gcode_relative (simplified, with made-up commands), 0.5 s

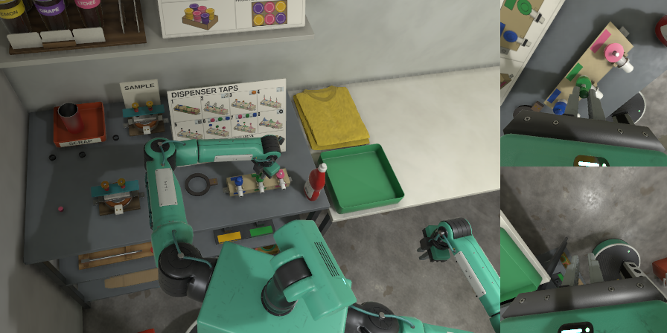R 452 -479 167, -1 1 -100, -95 -30 0, 17. L 610 139 104, 7 4 -100, -49 -87 -7, 16. Base. Camera -205 86 1453, 53 6 -85, 28 -96 10

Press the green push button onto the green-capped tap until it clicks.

T2 G91 G1 X0.9 Y-0.1 Z-10.0 A0.0 B0.0 C0.0 S7.1
